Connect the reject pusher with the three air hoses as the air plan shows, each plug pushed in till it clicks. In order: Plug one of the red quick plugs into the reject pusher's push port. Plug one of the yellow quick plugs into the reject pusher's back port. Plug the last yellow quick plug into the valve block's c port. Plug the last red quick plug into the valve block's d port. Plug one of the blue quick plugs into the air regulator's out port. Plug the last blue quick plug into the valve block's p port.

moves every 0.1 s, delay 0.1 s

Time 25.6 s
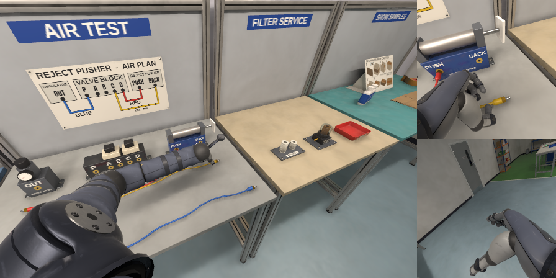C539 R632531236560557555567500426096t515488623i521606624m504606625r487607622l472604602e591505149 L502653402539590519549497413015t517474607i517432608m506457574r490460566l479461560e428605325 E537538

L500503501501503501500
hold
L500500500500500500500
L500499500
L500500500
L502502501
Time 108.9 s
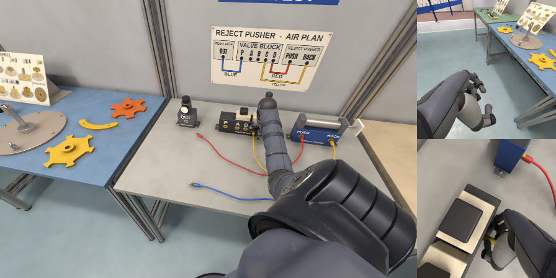C545 R557650411451579537581557488002t513535606i518558608m507545563r490544555l478542550e559620319 L366600236519580556597492479014t517474607i517432608m507457574r490460566l479461560e414594139 E458545

R499501496
R499500494
R499500494t505516490i504484489
Rt504518489i504482488
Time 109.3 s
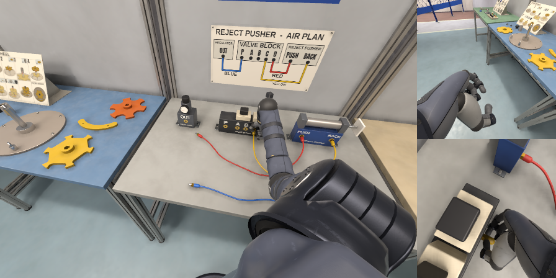C546 R557650409451578538581557488002t516534606i518558608m507545563r490544555l478542550e560621316 L366600236519581556597492479014t517474607i517432608m507457574r490460566l479461560e413594137 E458545

R499500496
hold
Rt502514493i503486492
R499500497t501505497i501495497
R499500498t500499500i500501500
Rt500498500i500502500
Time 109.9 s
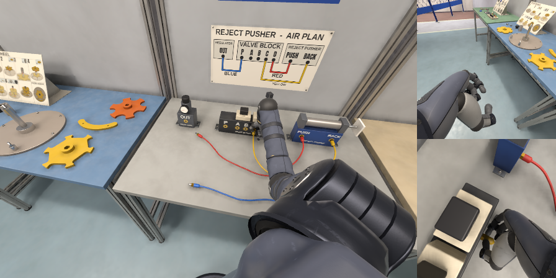C546 R557650409451578538581557488002t517534607i518558608m507545563r490544555l478542550e560621316 L366600236519581556597492479014t517474607i517432608m507457574r490460566l479461560e413594137 E458545

R499501498t500496501i500504500
R499501498t499495500i499504500
Rt500492501i499508500m500499505r500498504l500498504
Rt500496500m500499506l501497504
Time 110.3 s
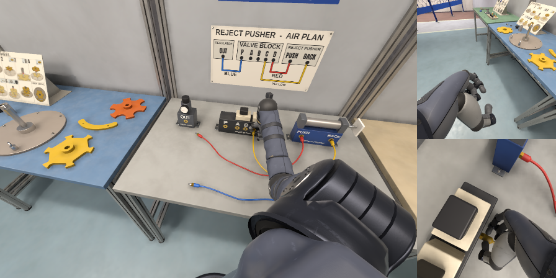C546 R557650409451578537581557488007t517531607i518561608m507545563r490544555l478542550e560621316 L366600236519581556597492479014t517474607i517432608m507457574r490460566l479461560e414594138 E458545

Rm500500506r500498507l500499504
Rm500500506r500499503l500500502
R502498498t500501499m500500506l500500502
R503495495r500500502
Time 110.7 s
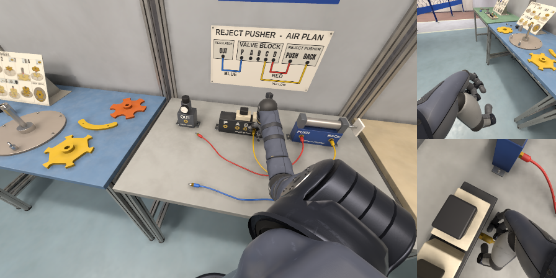C546 R557650408451578538581557488015t517526607i517568608m507544570r490541562l478540555e560621316 L366600236519581556597492479014t517474607i517432608m507457574r490460566l479461560e414594138 E458545

R504489491500498500500l501500502
R503483486501497499500
R500478480502494496500r500500502l500500502
R493475476503491494500r500500502l500500502
